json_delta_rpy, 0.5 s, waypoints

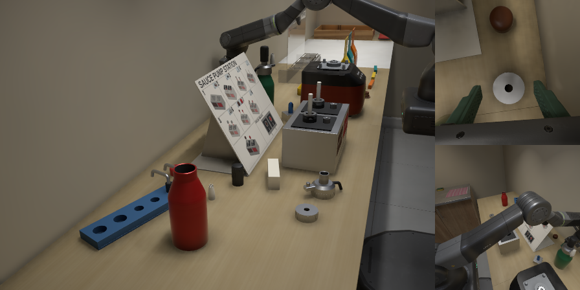R 793 -28 56, 3 31 -95, 99 -10 0, 72. Base. Camera 262 1423 540, 35 -85 -40, -93 -36 -4

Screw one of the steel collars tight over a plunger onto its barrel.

{"arm": {"position": {"x": 0.8, "y": 5.2, "z": -31.3}, "rotation": {"roll": 0.0, "pitch": -0.6, "yaw": -0.5}}}
